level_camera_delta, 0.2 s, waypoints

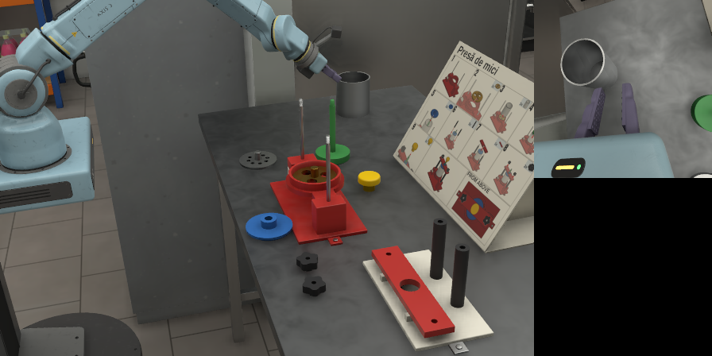R 141 608 1656, 72 67 18, 23 1 -97, 26. Base. Camera 736, -3 47 88, 100 5 0

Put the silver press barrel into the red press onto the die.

R528505526500500499500
